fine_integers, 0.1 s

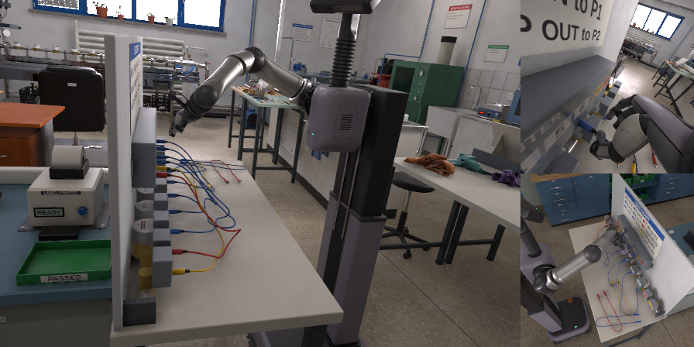R 599 -38 1061, 49 -1 -87, -1 -100 0, 13, tips 14 21 90, 14 58 92, 5 36 58, -9 35 51. Base. Camera 643 1133 1352, -28 -90 -32, -96 26 10
59883,-3838,106131,30332,-62,7983,1342,1435,2077,9034,1425,5750,9194,525,3608,5823,-863,3526,5058,0,0,0

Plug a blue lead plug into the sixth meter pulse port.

56181,-4155,107676,30728,2724,7772,1240,1436,2144,9027,1453,5672,9197,526,3615,6112,-863,3445,5382,5,1,-1
